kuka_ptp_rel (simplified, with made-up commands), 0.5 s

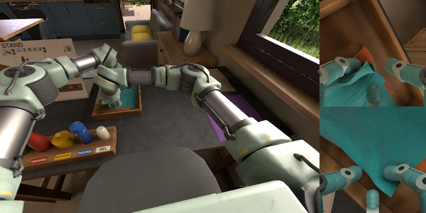R joints 86 -1 -87 86 -148 88 69, 562 164 44, 46 29 -84, -89 15 -43, 32, tips 0 -24 146, 21 12 146, -21 12 146. L joints 93 15 -102 56 -126 70 28, 765 135 42, 54 4 -84, 84 -3 54, 36, tips 0 26 147, 23 -13 147, -23 -13 147. Torso joints 238. Base. Head -10 48. Camera 105 -13 471, 65 -12 -75, -17 -98 0

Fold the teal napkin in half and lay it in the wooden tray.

R: PTP_REL {A1 0.49, A2 -0.73, A3 -1.22, A4 -0.93, A5 0.98, A6 -1.43, A7 1.06}
R: GRIP(32.7)
L: PTP_REL {A1 -0.27, A2 0.62, A3 -0.21, A4 0.08, A5 -0.17, A6 -0.36, A7 -0.33}
L: GRIP(37.0)
SET_torso({t1 3.8})
